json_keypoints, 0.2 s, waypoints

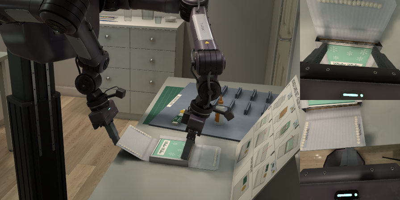R 303 26 41, 36 20 -91, 47 -88 -1, 0. L 482 162 30, -21 -12 -97, 47 -88 1, 110. Base. Camera 1105 -743 600, -61 71 -36, 75 66 2
{"right": {"points": [259.4, 1.5, 149.8, 298.1, 34.4, 40.6, 307.4, 16.7, 40.4]}, "left": {"points": [507.5, 176.6, 146.8, 512.5, 104.8, 30.9, 451.8, 219.5, 29.9]}, "base": [0.0, 0.0, 0.000]}

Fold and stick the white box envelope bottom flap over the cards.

{"right": {"points": [273.7, 5.4, 167.6, 313.4, 42.9, 60.2, 322.7, 25.3, 59.4]}, "left": {"points": [506.5, 177.2, 139.9, 510.8, 106.1, 23.5, 450.0, 221.0, 23.7]}}
